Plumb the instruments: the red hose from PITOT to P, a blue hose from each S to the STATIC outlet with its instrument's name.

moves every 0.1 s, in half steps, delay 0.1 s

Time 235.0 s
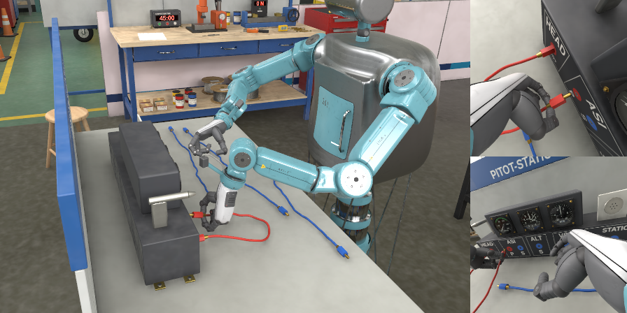C526 R481650550515557419402500482025t516519606i517575608m507544574e511623665 L479668495440565547475429566000t518464606i520447608m506455562e572636492

L490508506504496498500
L488508507504496498500
L488508503502498498500
L488506499
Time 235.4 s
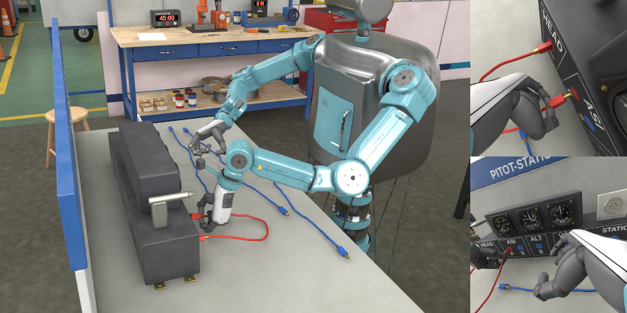C526 R481650550515557420402500482025t516519606i517575608m507544574e511623665 L477670496440565547472428564000t518464606i520447608m506455562e570635494

L488502499
L490500498
hold
L498500498
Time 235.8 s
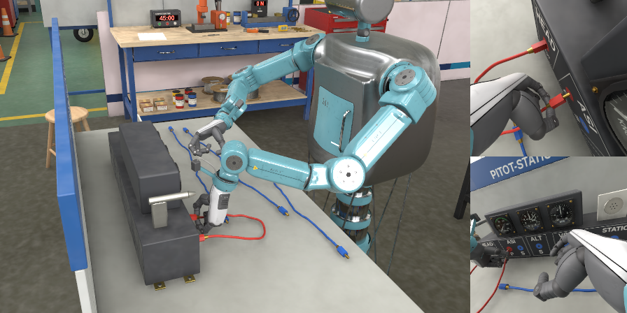C526 R481650550515557419402500482025t516519606i517575608m507544574e511623665 L475671496440565547472428564000t518464606i520447608m506455562e568634495

hold
hold
L502488498t501491496i500510495
L504480494t501487493i501513492m500500501
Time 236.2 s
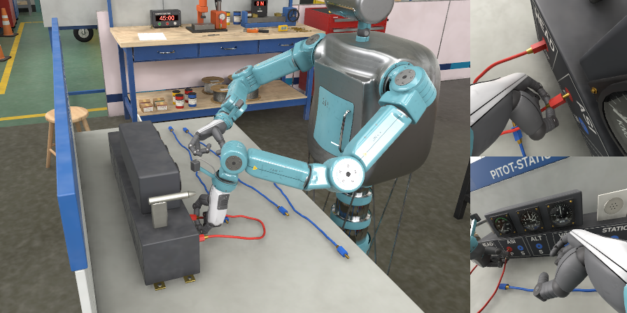C526 R481650550515557419402500482025t516519606i517575608m507544574e511623665 L475670495440565547472428564000t518464606i521447608m506455562e568634495

L502478492t502486493i501514491
L494480492
L488486495
L484492493m500500499
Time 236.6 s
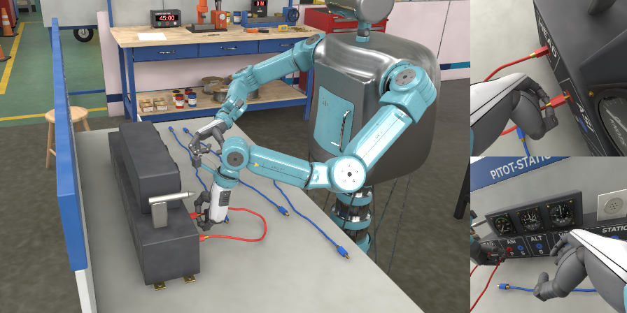C526 R481650550515557419402500482025t516519606i517575608m507544574e511623665 L475667494440565547472429564000t518463605i519447608m506455563e568633494

L480492491
L480492491
L475488487500500502500
L473488485
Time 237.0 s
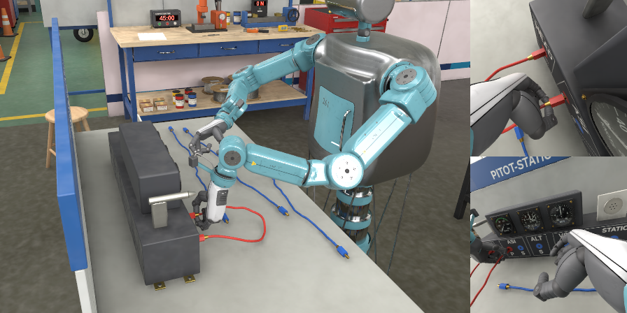C526 R481650550515557419402499482025t516519606i517575608m507544574e511623665 L474666494441566547471429564000t517461603i519447608m506455562e566631495

L473488485
hold
hold
L473488487
L471488487
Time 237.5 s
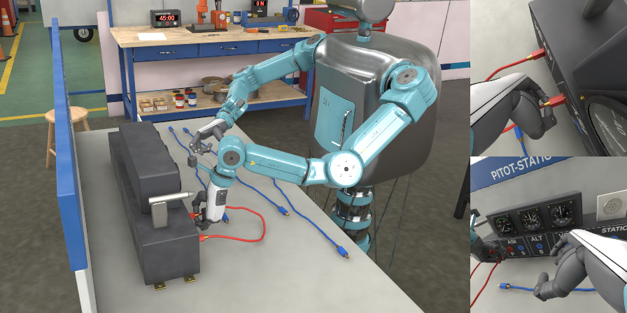C526 R481649550515557419402499482025t516519606i517575608m507544574e511623665 L474667494441566547470429563000t516461603i519447608m506455562e565631495

L469488487
L467488487
hold
hold
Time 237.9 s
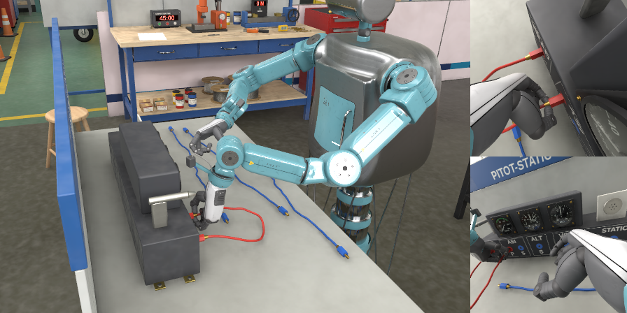C526 R481650550515557419402499482025t516519606i517575608m507544574e511623665 L472667494441566547470428563000t516460604i519447608m506455562e565630495

hold
hold
L485490489
L492496494
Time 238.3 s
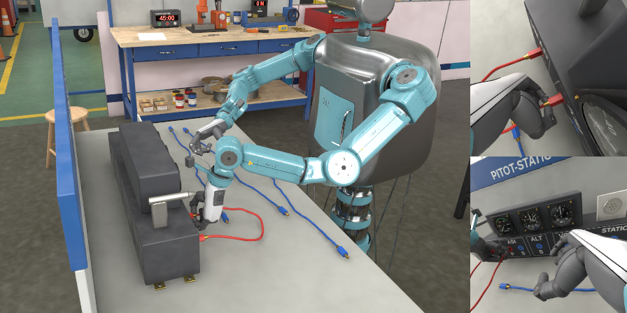C526 R481650550515557419402499482025t516519606i517575608m507544574e511623665 L472667494440566546471428563000t517460604i519447608m506455562e565630495

L496498496
L498498496
L500498498
L502496498
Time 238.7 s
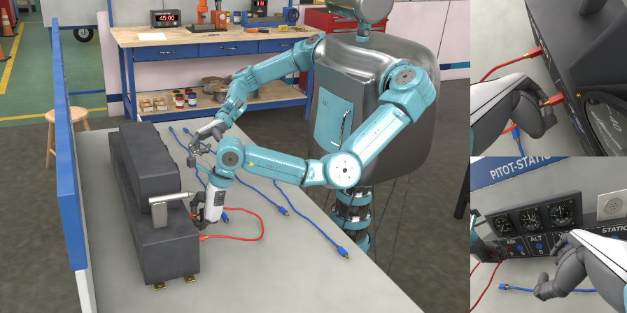C526 R481650550515557419402500482025t516519606i517575608m507544574e511623665 L472667494440565547472428564000t518460604i519449608m506455562e565631495

Lt502489494i503513491
L502496496t502488494
hold
Li503513491
L502496496
R504498506 Lt501496499i501505495m500500502
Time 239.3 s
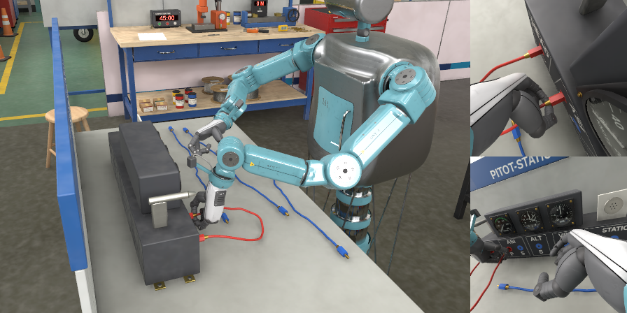C526 R481650550515557419402500482025t516519606i517575608m507544574e511623665 L473667494440565547472428564000t518459605i519450608m506455562e566632495

R507494512 Lt500510501i499488499m500501507
R511490522500502500500 Lt499518501i497477500m500503508
R515488529 Lt499518501i497476500m500501510
R522484539500504500500 L504498498t499514502i498482500m500499508
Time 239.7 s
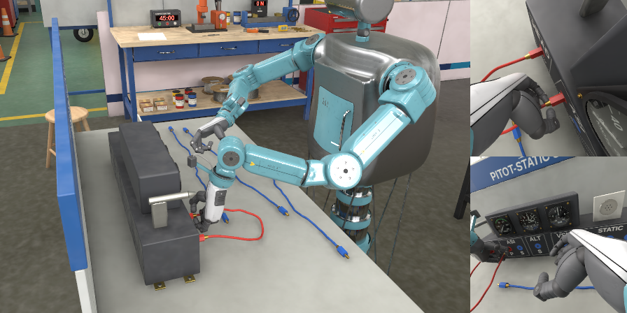C526 R482648553514557419402500483025t516519606i517575608m507544574e512622668 L473667494440565547472428564009t517470606i518435608m506458568e566631495

R526482547500506500500 L508496498t499507500i499494499m500498508
R530478555500506500500 L516492497500502500500t500503500m500498506e513504483
R533476561500504498500 L522484495498504502500i500502500
R535474563500504500500 L534472495494506504500m500500499
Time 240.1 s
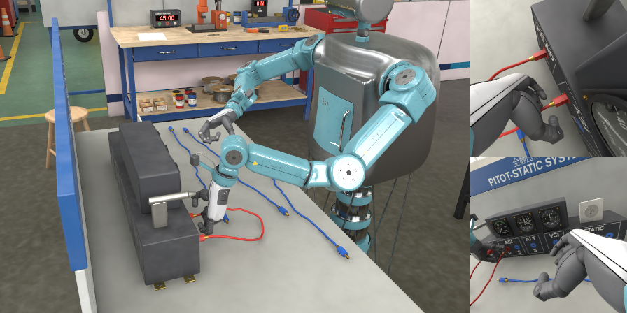C526 R489643566511557419401500487025t516519606i517575608m507544574e517619680 L476665493440565547473429565025t516480606i516425607m506456577e569632492

R535476561500506500500 L546460496492510508500m500501497
R531476557500506500500 L556450496490516510500
R528480551500504498500 L560442497489520513500
R524482541500504500500 L562440499487522517500
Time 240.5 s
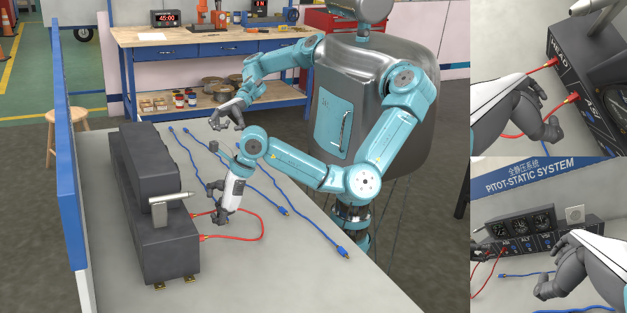C526 R496639578507557418400500491025t516519606i517575608m507544574e523613692 L487654492440564548486432572024t517480606i516426607m506457575e579636485

R519486533e517468529 L558444501487522517500
R513490523500502500500 L544456500491516512500
R507494516 L528472501496512508500
L514488501498506504500
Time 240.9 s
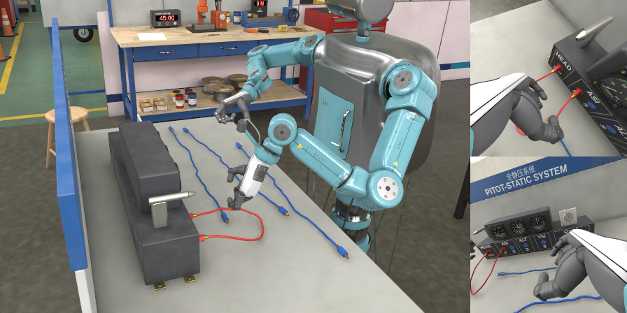C526 R499636584506557418400500493025t516519606i517575608m507544574e526608697 L497645493440562551501437578024t517480606i516426607m506457575e588637480

hold
hold
hold
R500500500 B500504500
B500513500
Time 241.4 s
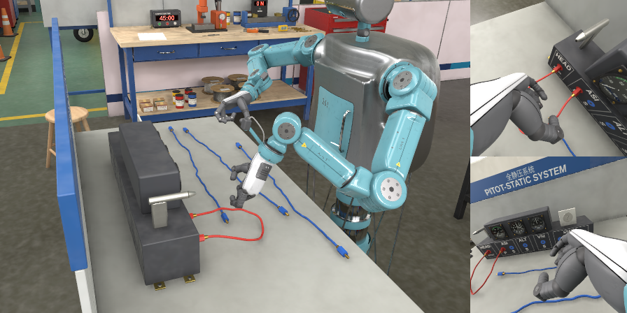C526 R499636584506557418400500493025t516519606i517575608m507544574e527608697 L498644493440562551502437578024t517480606i516426607m506457575e589637479

B500526500
B499539500
B499549499
B499556499
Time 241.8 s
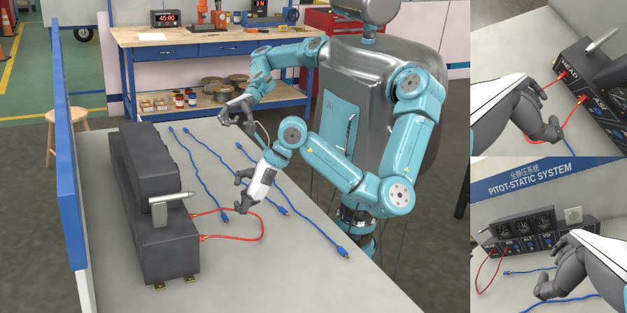C526 R504636572506557418400500493025t516519606i517575608m507544574e533608682 L502644481440562551502437578024t517480606i516426607m506457575e595637464

B499560500
B499561500
B499558499
B499551499
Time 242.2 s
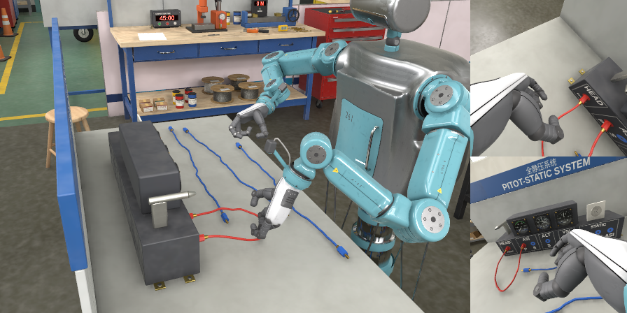C526 R514636547506557418400500493025t516519606i517575608m507544574e543608658 L512644456440562551502437578024t517480606i516426607m506457575e605637439

B499542500
B499531500
B500519500
hold
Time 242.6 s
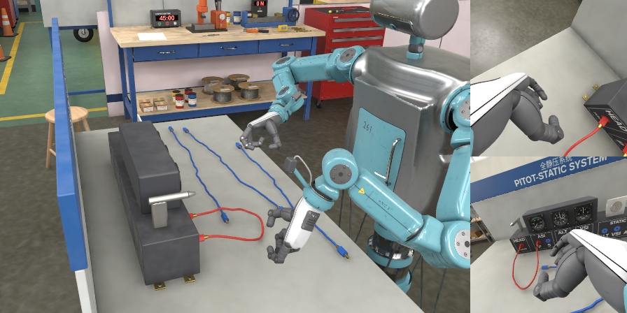C526 R520636531506558418400500493025t516519606i517575608m507544574e549608644 L519645440440561552503437578024t517480606i516426607m506457575e610637426

hold
hold
hold
hold
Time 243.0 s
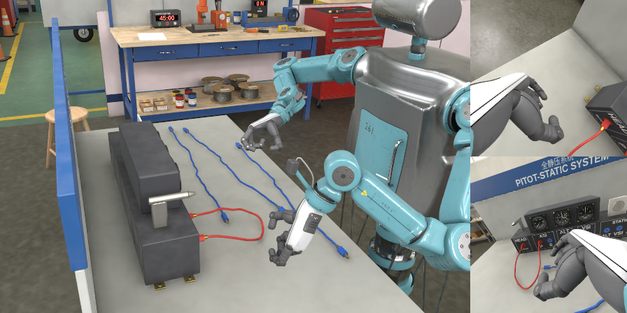C526 R520636531506557418400500493025t516519606i517575608m507544574e548608644 L519644440440562551503437578024t517480606i516426607m506457575e610637426

hold
hold
R490510496504498500500
R478524491510496502500
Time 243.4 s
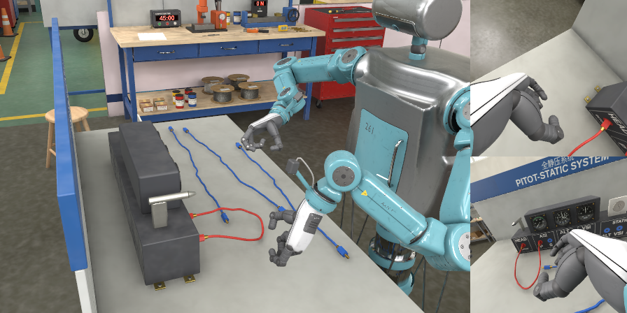C526 R520636531506558418400500493025t516519606i517575608m507544574e548608644 L519644440440562551503437578024t517480606i516426607m506457575e610637426

R461542484520492503500
R447556478526488503500
R435562473530486503500
R429562471532486505500
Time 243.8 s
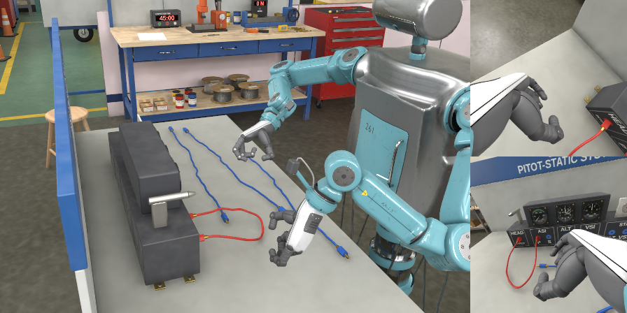C526 R511647527510569429401500486025t516519606i517575608m507544574e541612635 L519644440440562551502437578024t517480606i516426607m506457575e610637426

R427558469532486507500
R426556467532486509500e453498428
R437556469530488509500
R453554470526490507500
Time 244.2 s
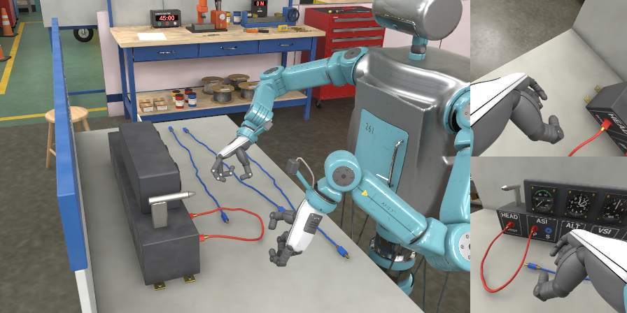C526 R495660521513584448403500475025t516519606i517575608m507544574e532612621 L519644440440562551502437578024t517480606i516426607m506457575e610637426

R477554475520492505500
R493548480514494505500
R501538486510496504500
R502524490506498504500
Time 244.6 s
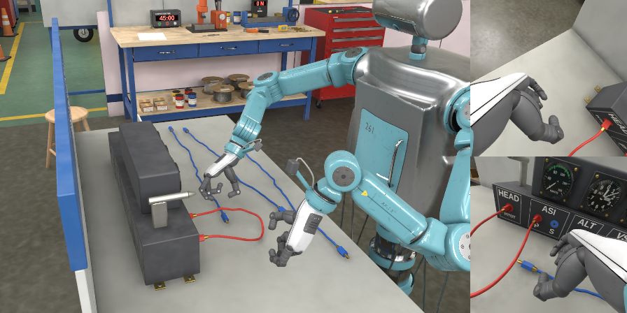C526 R491671517513591461405501469025t516519606i517575608m507544574e529615612 L519644440440562551502437578024t517480606i516426607m506457575e610637426

R502512496
hold
R500500500
hold
